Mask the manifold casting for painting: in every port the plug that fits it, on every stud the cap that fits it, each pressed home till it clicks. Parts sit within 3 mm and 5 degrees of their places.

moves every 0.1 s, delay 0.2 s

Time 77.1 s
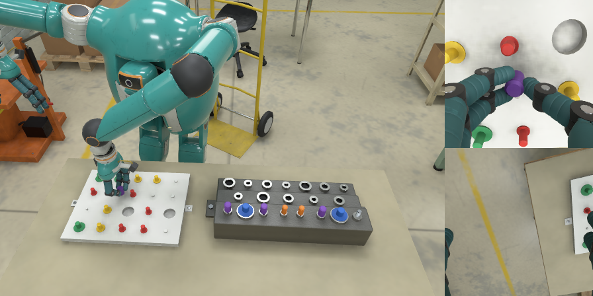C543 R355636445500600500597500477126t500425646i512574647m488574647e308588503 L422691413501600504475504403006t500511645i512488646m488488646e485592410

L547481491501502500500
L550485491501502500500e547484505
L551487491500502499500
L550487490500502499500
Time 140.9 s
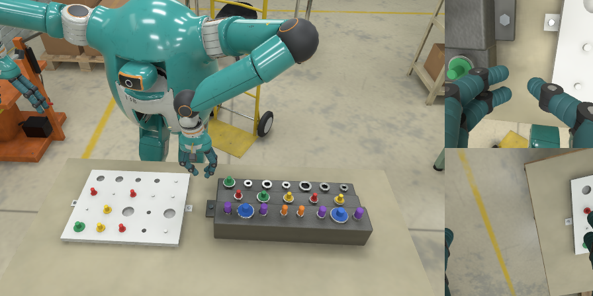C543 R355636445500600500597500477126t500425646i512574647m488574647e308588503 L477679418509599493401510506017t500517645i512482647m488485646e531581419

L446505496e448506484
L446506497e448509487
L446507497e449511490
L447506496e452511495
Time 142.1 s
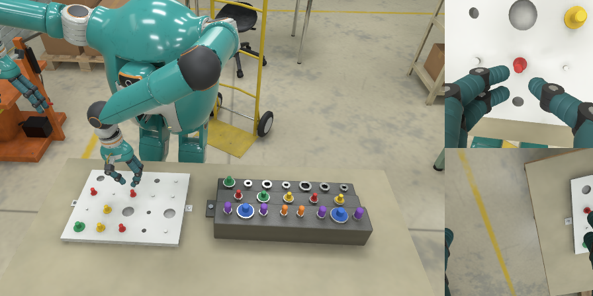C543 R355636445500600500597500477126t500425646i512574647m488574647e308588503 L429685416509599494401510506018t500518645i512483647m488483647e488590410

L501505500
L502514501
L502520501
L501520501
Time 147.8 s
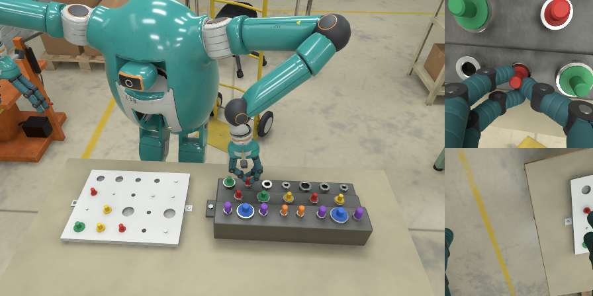C543 R355636445500600500597500477126t500425646i512574647m488574647e308588503 L518686419514599492401514506000t500509644i512489647m488500643e567588449

L499499500t500492497i500514494m500502499
Lt500497499i500505498m500501500
Lt500501500i500499500m500499500
L500496500t500502500i500498500m500498500
L500490500t500503500i500497500m500496500
L498485500t500499500i500501500m500499500
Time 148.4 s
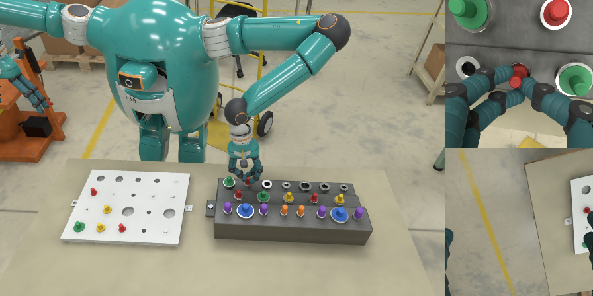C543 R355636445500600500597500477126t500425646i512574647m488574647e308588503 L518686418514599491401514506001t500510645i512486648m488499643e567588449

L488483498t500504500i500497500m500495501
L475485496t500506500i500497499m500489502
L461491493m500488502
L452498491500500501500i500499499m500491502
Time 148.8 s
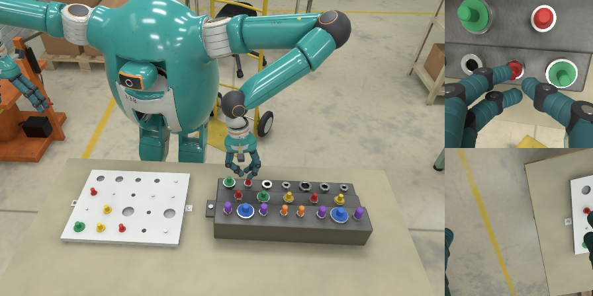C543 R355636445500600500597500477126t500425646i512574647m488574647e308588503 L512679418514599491401514506008t500514645i512484648m488493644e565586447

L449501490m500495501
L449502491t500501501m500497501e454495458
L448503491501500501500e450496462
L448504491e452501467
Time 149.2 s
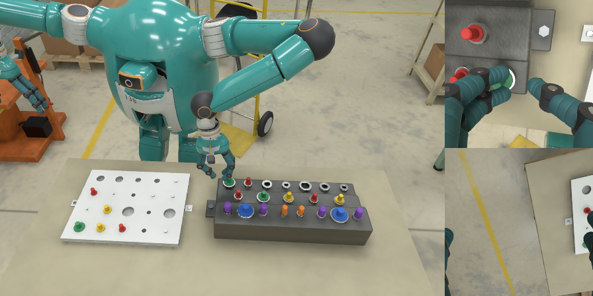C543 R355636445499600500597500477126t500425646i512574647m488574647e308588503 L490678414513599491401514506017t500517645i512483647m488484646e547584428

L448505491500500502500e453503473
L449505491e453505477
L450503490e454505482
L450506491500500501500e454508485
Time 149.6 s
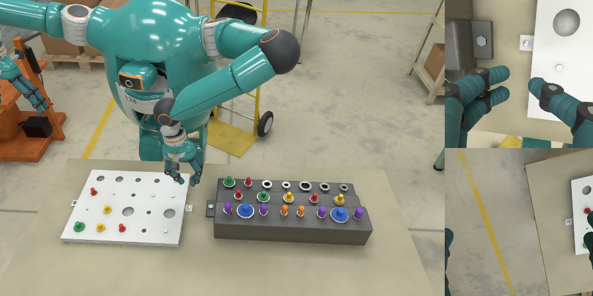C543 R355636445499600499597500477126t500425646i512574647m488574647e308588503 L467680410512599492401513506017t500518646i512483647m488483646e525584415

L449504491500500502500e455508489
L449504491e455510491
L449505491e455512493
L449504490500500501500e456512497
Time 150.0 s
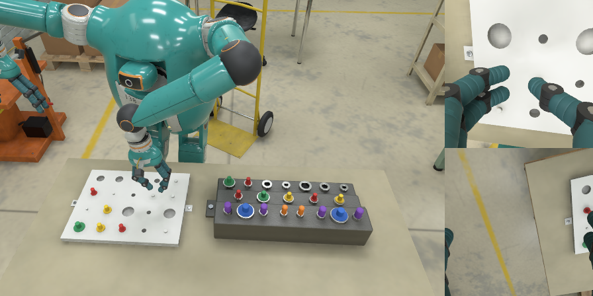C543 R355636445500600500597500477126t500425646i512574647m488574647e308588503 L445682407511599493401511506017t500518646i512483647m488483646e504589410

L448504491e456513500
L450505491e457514503
L457505493500500502500
L465502493
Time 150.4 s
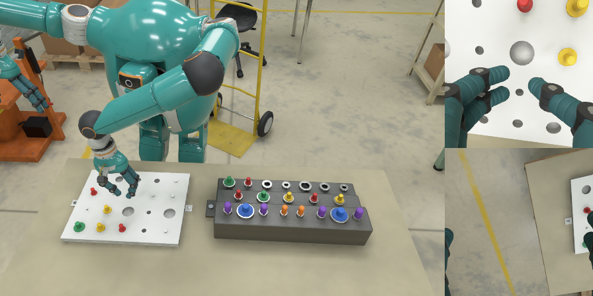C543 R355636445500600500597500477126t500425646i512574647m488574647e308588503 L423684403511599493401511506017t500518646i512483647m488483646e484595410

L481502497
hold
hold
L501500499
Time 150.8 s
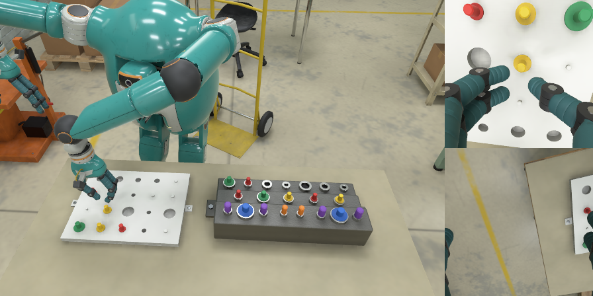C543 R355636445500600500597500477126t500425646i512574647m488574647e308588503 L413685401509599493401509506017t500518646i512483647m488483646e476598411

L500501499
L500509500
L499518501
L499521500
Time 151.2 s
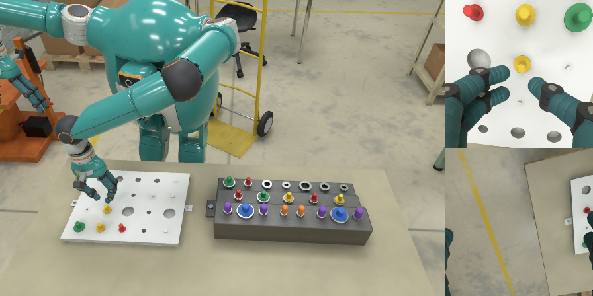C543 R355636445500600500597500477126t500425646i512574647m488574647e308588503 L413686401509599493401509506017t500518646i512483647m488483646e476599411

L500517499t500495500i500504500m500504500
L500513500t500494500i500505500m500505500
L500509501t500494500i500505500m500505500
L500505500t500494500i500505500m500505500
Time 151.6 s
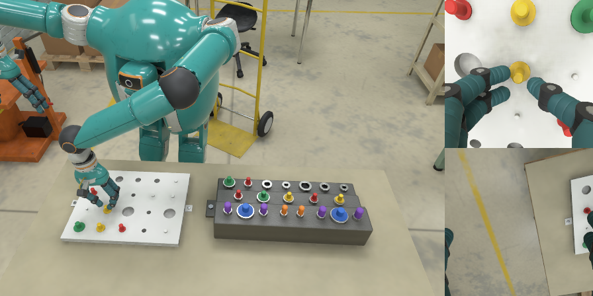C543 R355636445500600500597500477126t500425646i512574647m488574647e308588503 L413694401509599493401509506011t500514646i512486647m488486647e475604411

Lt500494500i500505500m500505500
Lt500500499i500500499m500505500
Lt500501499i500500499m500505500
L501500500t500494498i500505498m500502499
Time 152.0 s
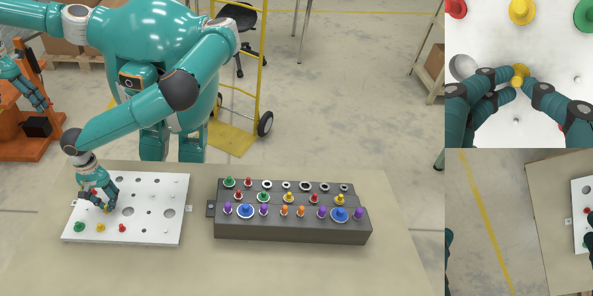C543 R355636445500600500597500477126t500425646i512574647m488574647e308588503 L413695401509599493401509506004t500510646i512487648m488492647e474604411

L500497500t500488496i500510497m500505497
L500493500t500483493i500514495m500508495
L501486500i500516494
L505481500
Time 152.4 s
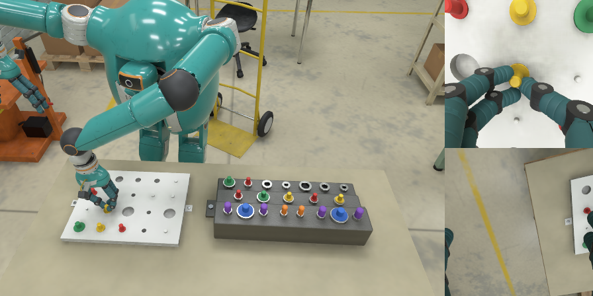C543 R355636445500600500597500477126t500425646i512574647m488574647e308588503 L413694401509599493401509506000t500507645i512487647m488497644e475604411

L521480501i500517493
L539481502t500488494
L548485503
L551490504e545481499
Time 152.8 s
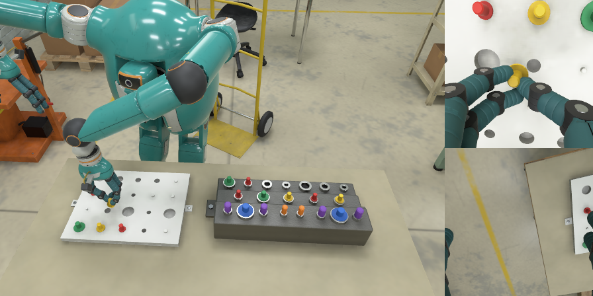C543 R355636445500600500597500477126t500425646i512574647m488574647e308588503 L422686402508599493401509506000t500506645i512486647m488498643e485596409

L552492505
L551491505
L552491506
L552491506
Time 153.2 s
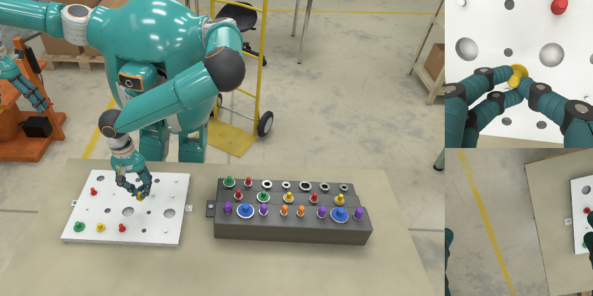C543 R355636445500600500597500477126t500425646i512574647m488574647e308588503 L445681403508599493401509506000t500506645i512486647m488498643e506589410

L552492507
L551492508501500499500e547490519
L551492508e548489524
L550491508
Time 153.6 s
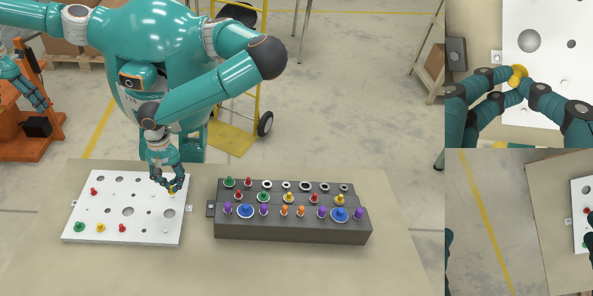C543 R355636445500600500597500477126t500425646i512574647m488574647e308588503 L468678406508599493401509506000t500506645i512486647m488498643e528585417

L550491509
L551493510
L551492511
L550493512
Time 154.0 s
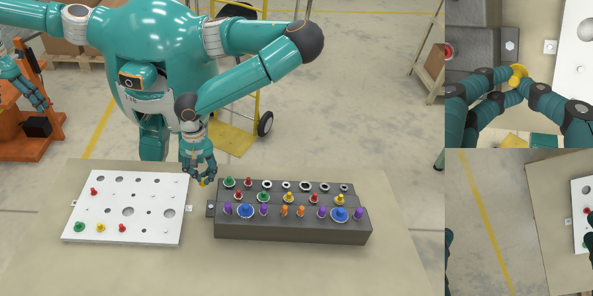C543 R355636445500600500597500477126t500425646i512574647m488574647e308588503 L490674410508599493401509506000t500506645i512486647m488498643e550583431

L551496512i500518492
L551500512
L552503513
L549505513
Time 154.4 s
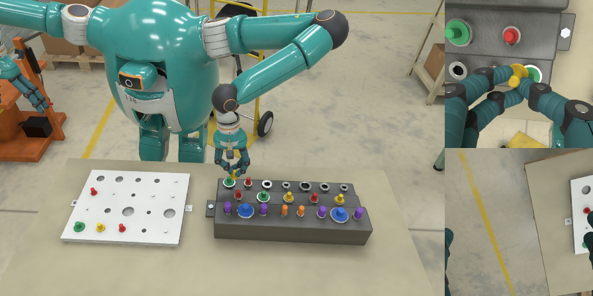C543 R355636445500600500597500477126t500425646i512574647m488574647e308588503 L512672415508599493401509506000t500507645i512487647m488498643e568586452

L543506512
L534505509e511509536
L519503505
L505501502
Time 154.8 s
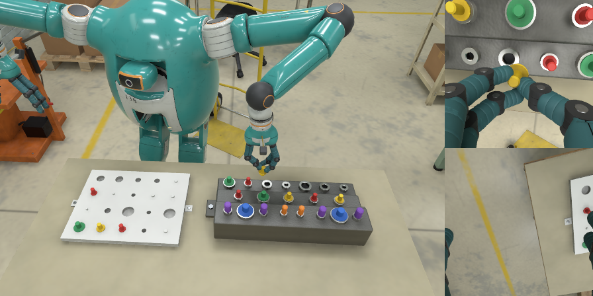C543 R355636445500600500597500477126t500425646i512574647m488574647e308588503 L531675420508599493401509506000t500507645i512487647m488498643e576590473

L500500500
hold
L500501499
L499510495
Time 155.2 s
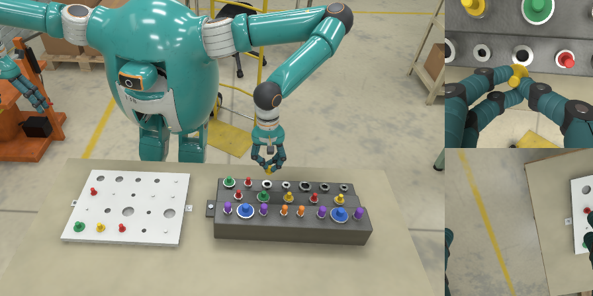C543 R355636445500600500597500477126t500425646i512574647m488574647e308588503 L533675420509599493401509506000t500507645i512487647m488498643e577591474

L498519491
L498519493
L499514497
L500510500
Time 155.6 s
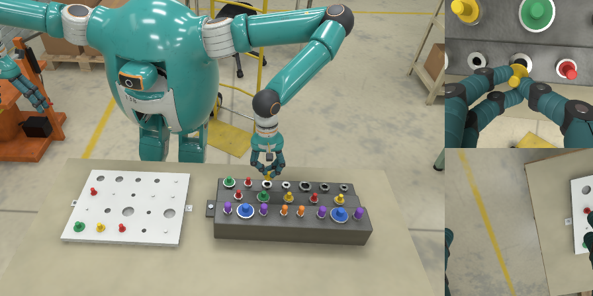C543 R355636445500600500597500477126t500425646i512574647m488574647e308588503 L532681417509599493401509506000t500507645i512487647m488498643e575590468

L500508501
L500508500
L500508500t500489495i500519492
L500509500
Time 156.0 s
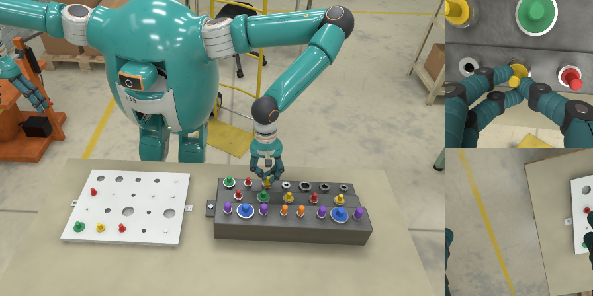C543 R355636445500600500597500477126t500425646i512574647m488574647e308588503 L532685417509599493401509506000t500507645i512487647m488498643e574590465

L500509500
L501508500
L501507500i500517493
Lt500487493i500515494
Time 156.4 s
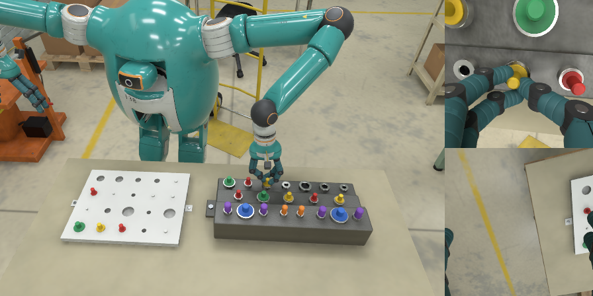C543 R355636445500600500597500477126t500425646i512574647m488574647e308588503 L531687417509599492401509506000t500506644i512487647m488498643e574590464

hold
hold
L502501500
L501496500
L501496499
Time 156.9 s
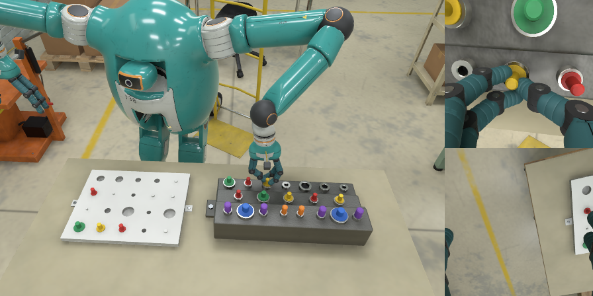C543 R355636445500600500597500477126t500425646i512574647m488574647e308588503 L531687417509599492401509506000t500505644i512485647m488498644e574590464

hold
hold
hold
L500499499t500490496i500512496m500503499
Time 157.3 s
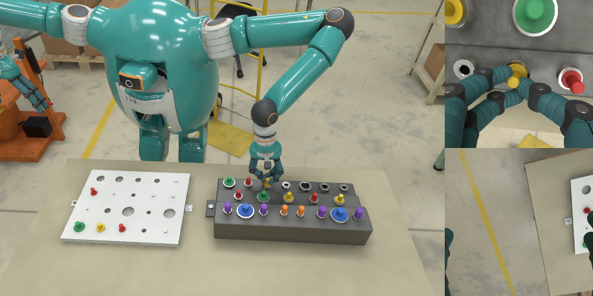C543 R355636445500600500597500477126t500425646i512574647m488574647e308588503 L531686417508599493401509506000t500506644i512486647m488498643e574590465

L500500500t500497499i500504499m500501500
L500499500t500501500i500499500m500499500
L500496499t500502500i500498500m500498500
L500490499t500503500i500497500m500496500
L498484499t500499499i500501499m500500499
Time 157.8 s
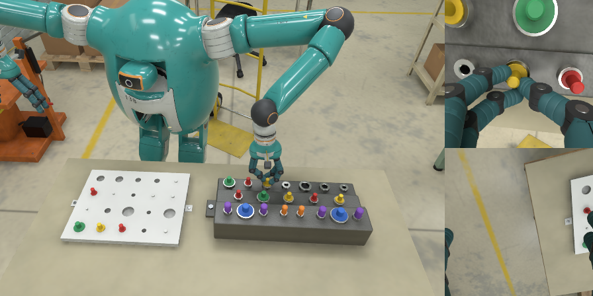C543 R355636445500600500597500477126t500425646i512574647m488574647e308588503 L531686417509599493401509506001t500508645i512484648m488497644e574590465

L488482497t500504499i500497499m500495500
L476482492t500508500m500491502
L462486487t500508501i500499500m500490503
L452491484t500505501i500501500m500492503
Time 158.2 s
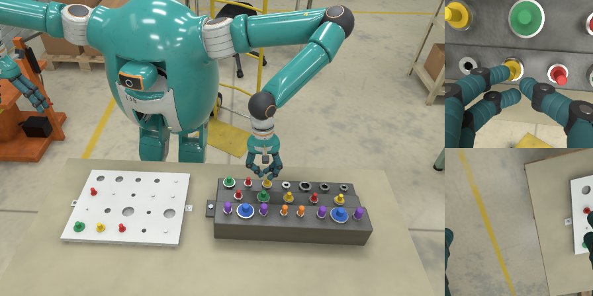C543 R355636445500600500597500477126t500425646i512574647m488574647e308588503 L526678416509599493401509506008t500512644i512482647m488492644e574589463

L448495483t500503501e468490446
L448498483m500497500e462490448
L448500483t500501500m500498500
L448502483
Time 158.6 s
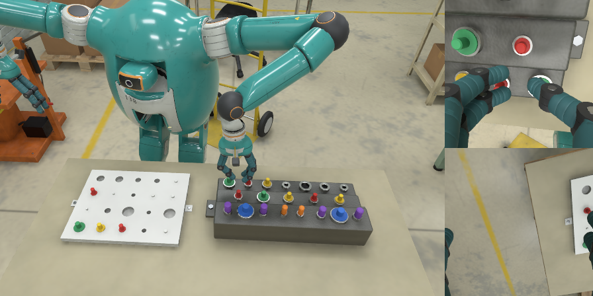C543 R355636445500600500597500477126t500425646i512574647m488574647e308588503 L504675409509599493401510506017t500518646i512483647m488484647e560585441

L448503483
L448504483
L448506483e453501469
L450508484e451504473
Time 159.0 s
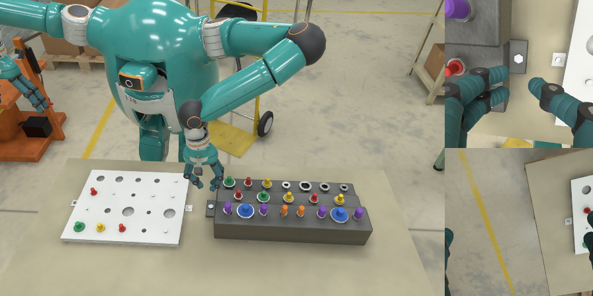C543 R355636445499600500597500477126t500425646i512574647m488574647e308588503 L482676402509599493401510506018t500518645i512483647m488483646e541585423

L449508483e451507477
L449509483
L449508483
L449509484
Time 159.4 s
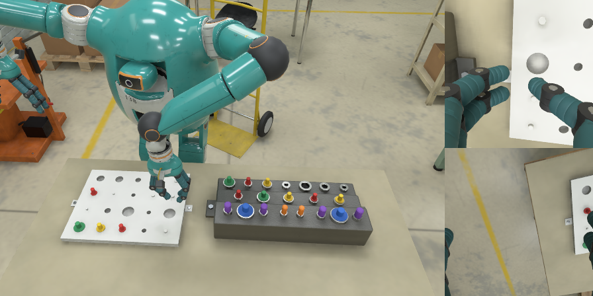C543 R355636445499600499597500477126t500425646i512574647m488574647e308588503 L459680395509599494401510506018t500518645i512483647m488483646e519588412

L449508483
L451508484
L458507486
L465505489
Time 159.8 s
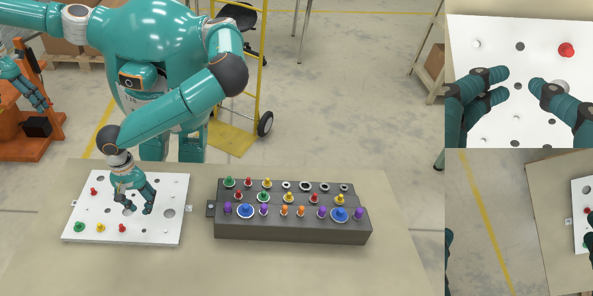C543 R355636445500600500597500477126t500425646i512574647m488574647e308588503 L437683388509599494401510506018t500518645i512483647m488483646e497595408

L481503494
hold
hold
hold
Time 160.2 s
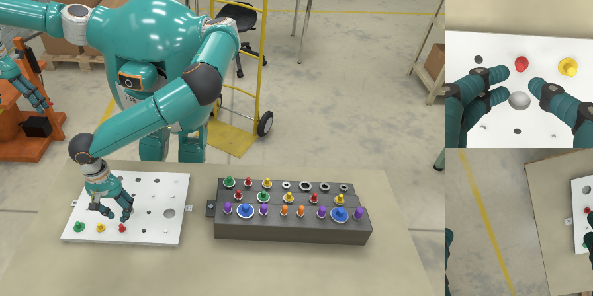C543 R355636445500600500597500477126t500425646i512574647m488574647e308588503 L427685385509599494401509506018t500518645i512483647m488483646e488599409

L500509500
L500519500
L500522500e495509499
L500518500t500496500i500505500m500504500e496507500
